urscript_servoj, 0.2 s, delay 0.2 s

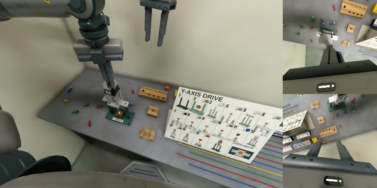R joints 131 3 -120 71 -42 83 89, 625 32 1188, -1 0 -100, 57 82 0, 60. L joints 116 44 -90 132 -64 91 -80, 411 179 1100, 0 0 -100, 20 -98 0, 3. Torso joints 677. Base. Head 9 50. Camera 132 13 1398, 63 10 -77, 15 -99 0
servoj([2.2893, 0.0450, -2.0924, 1.2340, -0.7314, 1.4546, 1.5473]) # right
rq_move(135) # right
servoj([2.0313, 0.7646, -1.5648, 2.3030, -1.1090, 1.5902, -1.3925]) # left
rq_move(249) # left
set_torso([0.677])
set_base([0.000, 0.000, 0.0000])
set_head([0.1513, 0.8721])

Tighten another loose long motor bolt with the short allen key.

servoj([2.2893, 0.0450, -2.0924, 1.2333, -0.7312, 1.4555, 1.5470]) # right
servoj([1.9048, 0.7535, -1.4091, 2.3060, -1.1296, 1.6871, -2.3791]) # left
rq_move(254) # left
set_base([0.000, 0.000, -0.0001])
set_head([0.1513, 0.8697])
